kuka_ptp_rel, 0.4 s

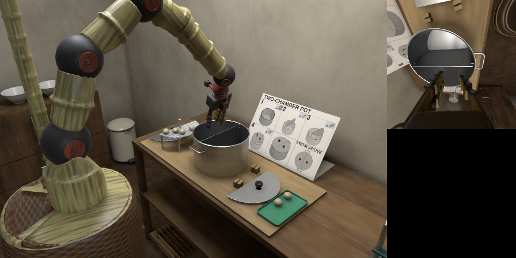R joints -14 21 27 89 42 38 60, 626 271 263, 8 45 -89, -97 -16 -17, 41. Torso joints 288. Base. Camera 51 -800 860, 36 81 -46, 91 -42 -3

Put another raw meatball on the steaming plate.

PTP_REL {A1 10.82, A2 1.53, A3 1.18, A4 -1.24, A5 0.40, A6 1.73, A7 -6.87}
